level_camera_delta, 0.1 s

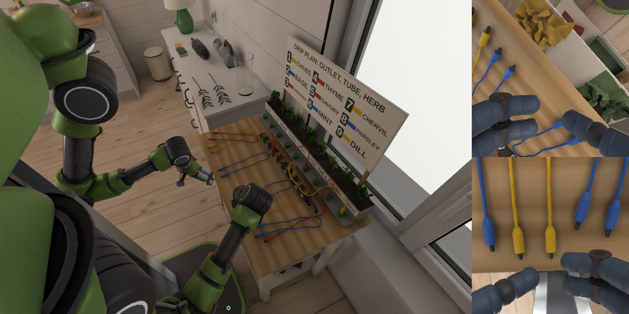R -39 790 371, -6 100 -3, 43 0 -90, 18, tips 0 -18 129, 12 17 131, -12 17 131. L -184 765 517, 49 87 -3, -76 44 47, 18, tips 0 18 129, 12 -17 131, -12 -17 131. Base. Camera 1608, -7 77 64, 100 9 0

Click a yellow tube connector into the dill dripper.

R504510501500503500501t500500500i500501500m500500500 L500500500500500500501t500500500i500500500m500499500 B500500500
